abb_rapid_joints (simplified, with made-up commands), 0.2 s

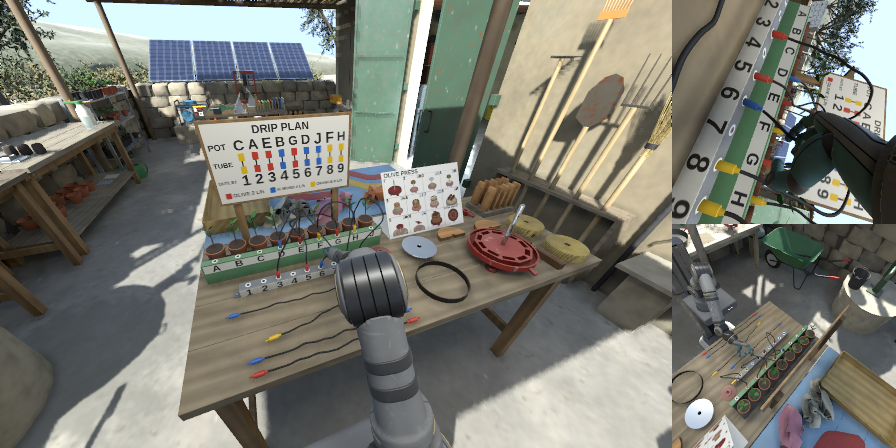R joints -9 29 -27 115 -33 -44 -29, 616 -98 957, 73 -48 -49, 63 76 18, 18, tips 14 22 91, 13 69 95, 5 37 62. Torso joints 523. Base. Head -20 34. Camera 26 131 1513, 77 -28 -57, -34 -94 0
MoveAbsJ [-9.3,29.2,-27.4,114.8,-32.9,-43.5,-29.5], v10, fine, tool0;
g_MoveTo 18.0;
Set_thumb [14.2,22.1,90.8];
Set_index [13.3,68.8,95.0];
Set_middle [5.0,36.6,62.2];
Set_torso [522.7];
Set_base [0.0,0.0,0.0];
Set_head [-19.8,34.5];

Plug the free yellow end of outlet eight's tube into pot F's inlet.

MoveAbsJ [-15.7,19.2,-31.8,123.1,-15.8,-27.9,-34.4], v200, fine, tool0;
g_MoveTo 10.8;
Set_thumb [14.2,22.2,90.8];
Set_index [14.3,53.8,91.0];
Set_middle [4.9,36.6,61.4];
Set_base [0.2,0.1,0.0];
